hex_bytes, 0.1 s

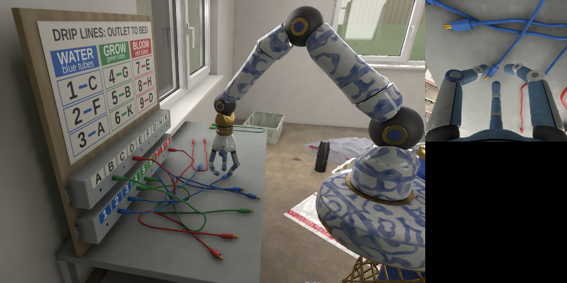R 42 498 868, 0 100 -1, -80 0 59, 33, tips 0 -24 147, 21 12 147, -21 12 147. Base. Camera 529, 0 40 92, 100 0 0

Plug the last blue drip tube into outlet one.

80080084F803800809C46800800800800800800800800800800800800
